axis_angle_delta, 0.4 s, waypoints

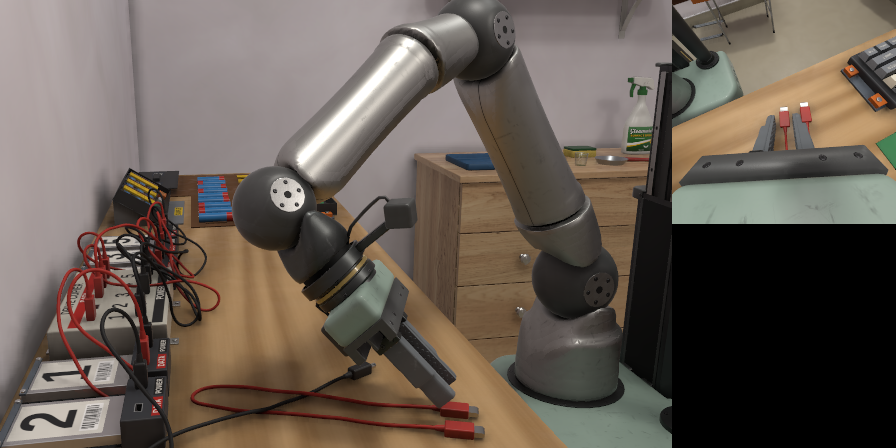R 340 304 30, -65 25 -71, 36 93 0, 24. Camera 538 867 335, -17 -95 -25, -99 17 0

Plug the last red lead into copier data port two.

position: -0.6 0.3 -1.3; rotation: 0.45 0.84 -0.32 0.5
